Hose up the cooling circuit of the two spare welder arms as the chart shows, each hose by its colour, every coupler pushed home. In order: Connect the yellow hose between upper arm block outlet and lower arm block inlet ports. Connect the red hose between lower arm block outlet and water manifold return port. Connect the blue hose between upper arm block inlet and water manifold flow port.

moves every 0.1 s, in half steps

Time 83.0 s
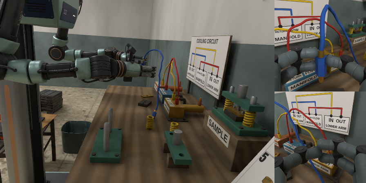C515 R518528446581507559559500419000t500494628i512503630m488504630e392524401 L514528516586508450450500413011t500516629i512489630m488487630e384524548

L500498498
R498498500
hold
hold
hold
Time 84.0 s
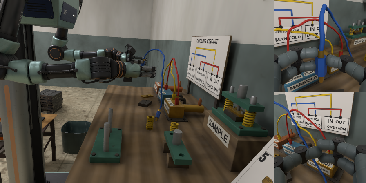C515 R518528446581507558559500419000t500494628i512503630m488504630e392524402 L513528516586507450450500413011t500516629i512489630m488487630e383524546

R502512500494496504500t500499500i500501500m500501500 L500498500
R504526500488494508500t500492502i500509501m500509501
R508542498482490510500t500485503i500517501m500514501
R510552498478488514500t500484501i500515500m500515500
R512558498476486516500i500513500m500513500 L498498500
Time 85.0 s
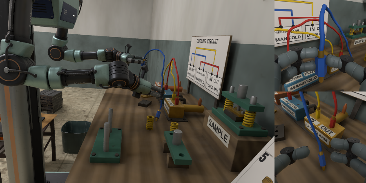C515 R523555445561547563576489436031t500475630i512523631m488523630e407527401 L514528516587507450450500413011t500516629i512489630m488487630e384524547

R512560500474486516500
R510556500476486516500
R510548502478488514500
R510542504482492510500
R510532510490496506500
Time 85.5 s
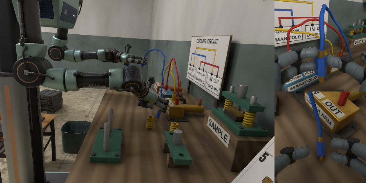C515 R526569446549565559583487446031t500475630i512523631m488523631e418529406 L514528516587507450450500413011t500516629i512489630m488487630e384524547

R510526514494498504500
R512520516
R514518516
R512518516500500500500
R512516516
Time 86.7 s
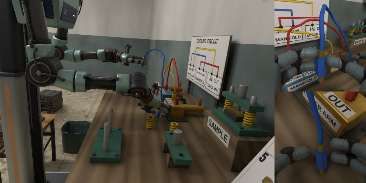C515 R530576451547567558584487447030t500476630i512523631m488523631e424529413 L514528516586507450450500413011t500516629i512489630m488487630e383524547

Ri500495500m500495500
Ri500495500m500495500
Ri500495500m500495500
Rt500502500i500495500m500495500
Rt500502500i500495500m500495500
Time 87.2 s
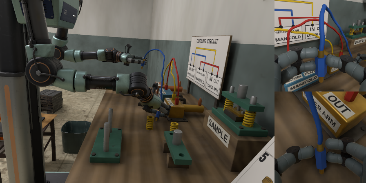C515 R530576451547567558584487447014t500483630i512515631m488515631e424529413 L514528516586507450450500413011t500516629i512489630m488487630e383524547

Rt500503500i500495500m500498500
Rt500499500i500495500m500501500
Rt500498499i500497500
Rt500503497i500498498m500496498
Rt500508495i500496497m500493497
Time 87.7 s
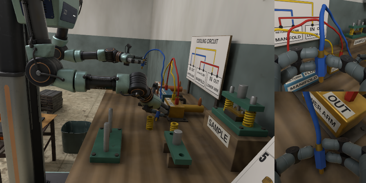C515 R530576451547567558584487447012t500483630i512510631m488514631e424529413 L514528516586507450450500413011t500516629i512489630m488487630e383524547

Rt500511494i500495496m500492496
Rt500509495i500494496m500492496
Ri500494497m500492497
hold
R496480500504502498500
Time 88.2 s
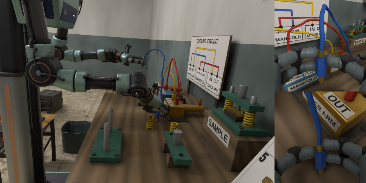C515 R530576451547567558584487447009t500485629i512510630m488513630e424529413 L514528516586507450450500413011t500516629i512489630m488487630e383524547

R494458500510504494500t500509496
R490442498514508490500
R488432496518510488500
R482426496522510486500
R480424494524512484500
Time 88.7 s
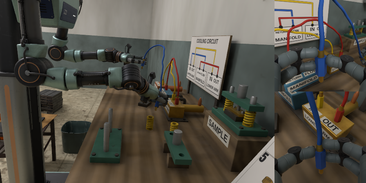C515 R528561450557554562578488439009t500486629i512510630m488513631e416529409 L514528516586507450450500413011t500516629i512489630m488487630e383524547

R476426490526514484500
R472424490530516482500
R472426488530516480500
R472426488532518480500
R472430490530516480500
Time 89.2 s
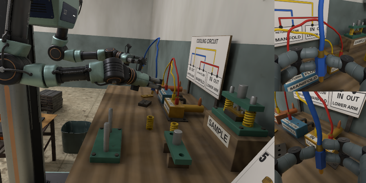C515 R522541448572528563567493426009t500486629i512510630m488513631e401527403 L514528516586507450450500413011t500516629i512489630m488487630e384524547

R474432490528514482500
R478444492522512484500
R484458494518510488500
R490476498
R496490500504502498500
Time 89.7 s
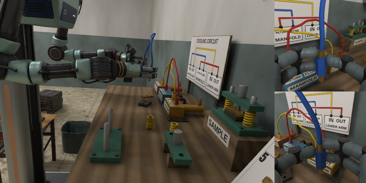C515 R518528446580508559559500419009t500486629i512510630m488513631e392524402 L514528516586507450450500413011t500516629i512489630m488487630e384524547

hold
hold
R498498500
hold
B501505508
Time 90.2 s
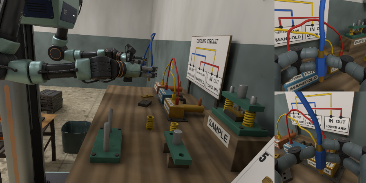C515 R518528446581507559559500419009t500486629i512510630m488513631e392524402 L514528516587507450450500413011t500516629i512489630m488487630e384524547

B503514524
B505524542
L500500510498500500500 B506532554
B507534557
L498500506 B506530550
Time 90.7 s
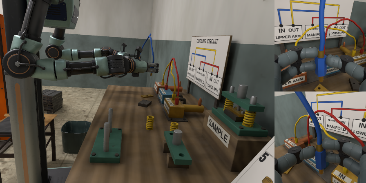C515 R522528482570508571572500430009t500486629i512510630m488513631e404525415 L507528551594507465465500406011t500516629i512489630m488487630e374524557

B504520535
B501509516
hold
hold
hold
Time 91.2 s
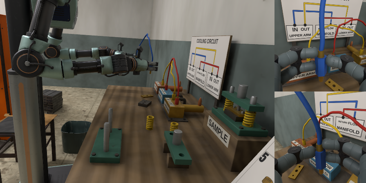C515 R522528489566507574575500433009t500486629i512510630m488513631e408524421 L503527557595507470470500405011t500516629i512489630m488487630e370524560

hold
hold
hold
hold
hold
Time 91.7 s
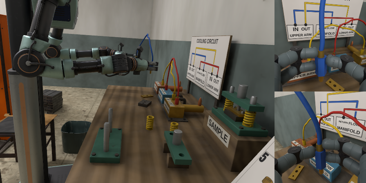C515 R522528490566507574575500433009t500486629i512510630m488513631e408524421 L503528558595507470470500405011t500516629i512489630m488487630e370524561

R510504508500498500500 L518504504
R524512520500496500500 L540512514502500500500
R540520530500496500500 L564522521
R550526538500494500500 L580528525502500498500
R556528542500492500500 L590530527504498498500
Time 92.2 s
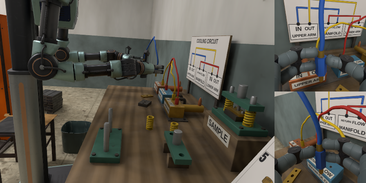C515 R531533497563507577577500436009t500486629i512510630m488513631e416528428 L518533563595506470469502405011t500516629i512489630m488487630e383527562

R558530541500492500500 L592530529
R556530542500492500500 L594530529504500500500
R554528540500494500500 L590530527504500500500
R550530538498494500500 L582532525504498500500
R544534532498494500500 L570536519
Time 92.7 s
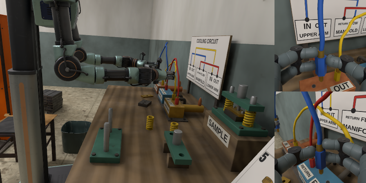C515 R545540507559507581581500441009t500486629i512510630m488513631e434529439 L540541570595507470470505405011t500516629i512489630m488487630e409527565

R536540520 L552540514502500500500
R526544510 L536544506502500500500
R520544506500500500500 L524544504
R514540502 L516538500
R508524500 L506522500
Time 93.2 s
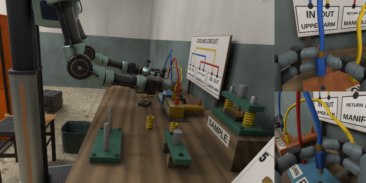C515 R552552511557507582582500443009t500486629i512510630m488513631e444527443 L550552572595507470470506405011t500516629i512489630m488487630e422524566

hold
L498498500
hold
hold
R492506496t500511494i500491496m500490495 L498508494t500489494i500509495m500510496
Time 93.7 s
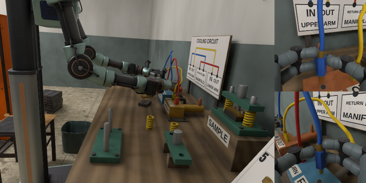C515 R553553511557507582582499442009t500486629i512510630m488513631e445527443 L551553572595507470470506405011t500516629i512489630m488487630e423524566

R486514494t500513492i500490494m500489494 L498516492502500500500t500487493i500510494m500511495
R488516496500500498500i500489494m500488494 L498516492i500511494
R496512498 L498512496t500487492m500512494
R498512498 L496512500
R498514496 L496512500
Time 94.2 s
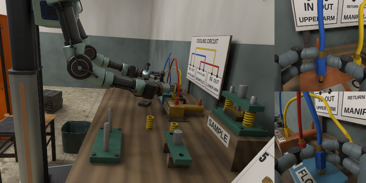C515 R551557510558507581582499442008t500486629i512510630m488512630e444527443 L550558571595507470470507405009t500516629i512490630m488488630e424523566

R496514496 L494514502
R494514494 L490514500
R494518494 L490518502
R496524494 L492524500
R498524496 L496522500
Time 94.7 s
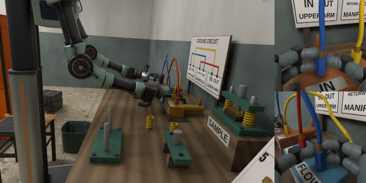C515 R551560510557506582582498443008t500486629i512510630m488512631e446527443 L549561571595506470470507405009t500516629i512490629m488488630e425523567

R496528494 L496526500
R496528494 L496528500
R496524496 L496526500
R496524496 L494524500
hold
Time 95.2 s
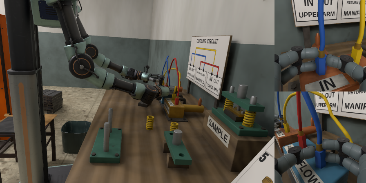C515 R550561510557506582582498443008t500486629i512510630m488513631e447527443 L549562571595505470470507405009t500516629i512490629m488488630e428522567

hold
hold
R496516496 L496514500
R496508496 L496506500
R498502498 L496500500
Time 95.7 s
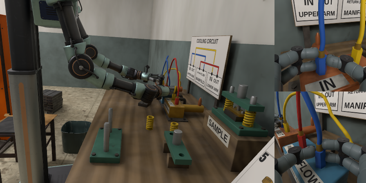C515 R551561510558507582582498442008t500486629i512510630m488512631e446527443 L549562571595507470470507405009t500516629i512490629m488488630e426522567

R498496498500500502500 L496496498
L498494498
hold
hold
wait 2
Rt500511493i500492495m500490494 Lt500488493i500508496m500510495
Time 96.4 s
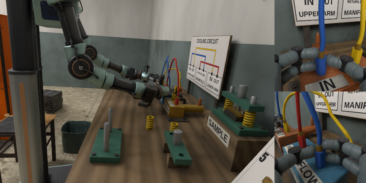C515 R551561510557507581582499442008t500486629i512510630m488512631e445527443 L549562571595507470470506405009t500516629i512490629m488488630e425523566

Rt500503497i500500498m500498497 Lt500496498i500500499m500502498
Rt500494501i500510500m500507499 Lt500505500i500490501m500492500
Rt500490501i500511501m500510500 Lt500509501i500489501m500489500
Rt500490501i500513501m500510500 Lt500510501i500487501m500489500
Ri500512501m500508500 Lt500506500i500493500m500494500
Rt500498500i500509501m500506500 L498502500t500502499i500497500m500498500
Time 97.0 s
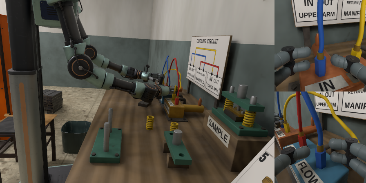C515 R550560510557507582582499443030t500476630i512522630m488524630e445527443 L549561571595507470470507405031t500525630i512477630m488477630e425523566

Ri500507500 Lt500499499
Rm500501500
Rm500499500
R490494492i500502500m500498500 L490494500
R482488484i500501500m500497500 L476488502
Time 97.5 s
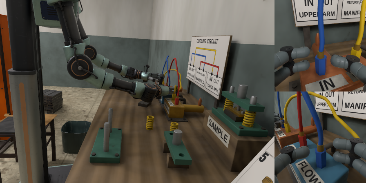C515 R550560509557508582582499443034t500475630i512526630m488527631e445527442 L548561571595507470470507405030t500524629i512477630m488476630e424523566

R470482482i500500501m500496500 L462482504
R460476484m500496500 L454474502
R448468488i500500501m500496500 L446468498
R436460491i500501500m500497500 L436460497
R428450493 L428450495
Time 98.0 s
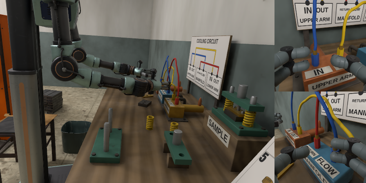C515 R537553506557508582582499443030t500475630i512524631m488522630e431529438 L535553572595508471470507405030t500524629i512477630m488476630e408527566

R426438495m500499500 L426438495
R428432497i500499499m500501500 L430434495
R432432499 L434434497
R444444498i500498500 L446444496
R456456498 L456454496
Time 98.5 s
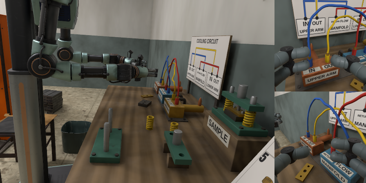C515 R520537505558508581582499442030t500476630i512524630m488523631e411527437 L518538571595508471470507405030t500524629i512477630m488476630e387527569

R474472498 L474472498
L488486498
hold
hold
R498498500
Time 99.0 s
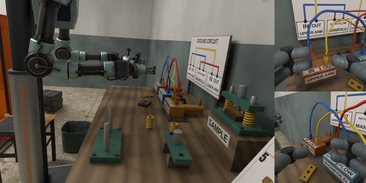C515 R518535505558507581582499442030t500476630i512523631m488523631e408527437 L516535571595507471470507405030t500524629i512477630m488476630e383526570

hold
L498498498
hold
hold
hold
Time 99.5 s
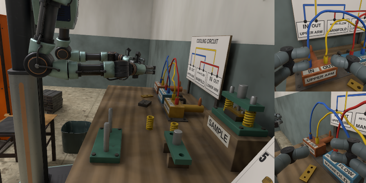C515 R518534505557507582582499442030t500476630i512523631m488523631e408527438 L516535571595507471470507405030t500524629i512477630m488476630e383526570

hold
hold
R498498498
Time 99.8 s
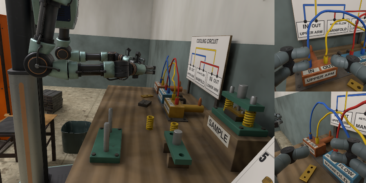C515 R518535505557507582582499442030t500476630i512523631m488523631e408527438 L516535571595507471470507405030t500524629i512477630m488476630e383526570

done
